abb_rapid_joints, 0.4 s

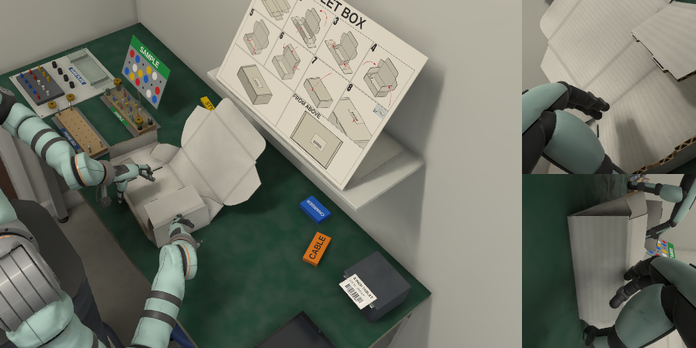R joints 10 30 -30 109 56 -48 -60, 433 -103 54, 69 5 -72, 0 100 7, 52, tips 13 20 104, 7 104 94, 3 65 105. L joints 36 39 -70 119 27 -103 119, 395 107 55, 19 1 -98, -98 -6 -19, 81, tips 12 11 103, 18 -89 104, 3 -89 105. Torso joints 298. Base. Camera 11 -763 1216, 45 47 -76, 77 -63 6
T_ROB_R: MoveAbsJ [9.6,29.6,-29.6,109.0,56.3,-47.8,-59.7], vmax, fine, tool0;
T_ROB_R: g_MoveTo 52.1;
T_ROB_R: Set_thumb [13.1,19.9,103.6];
T_ROB_R: Set_index [7.4,103.9,94.3];
T_ROB_R: Set_middle [3.2,65.3,104.7];
T_ROB_L: MoveAbsJ [36.0,39.2,-69.9,119.0,26.9,-103.1,119.2], vmax, fine, tool0;
T_ROB_L: g_MoveTo 80.6;
T_ROB_L: Set_thumb [12.2,11.4,102.8];
T_ROB_L: Set_index [17.9,-88.8,104.3];
T_ROB_L: Set_middle [3.3,-89.0,105.3];
Set_torso [298.0];
Set_base [0.0,0.0,0.0];

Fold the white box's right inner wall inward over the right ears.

T_ROB_R: MoveAbsJ [9.9,29.6,-29.7,109.5,55.8,-48.7,-58.4], vmax, fine, tool0;
T_ROB_R: g_MoveTo 44.4;
T_ROB_R: Set_thumb [13.2,11.2,104.3];
T_ROB_R: Set_index [15.7,70.6,105.4];
T_ROB_R: Set_middle [3.4,68.7,104.8];
T_ROB_L: MoveAbsJ [36.0,39.2,-69.7,119.0,27.2,-103.3,119.1], vmax, fine, tool0;
T_ROB_L: Set_thumb [13.7,6.9,104.7];
T_ROB_L: Set_index [17.8,-88.7,104.0];
T_ROB_L: Set_middle [3.3,-89.2,105.3];
Set_torso [297.2];
Set_base [0.0,0.1,0.0];
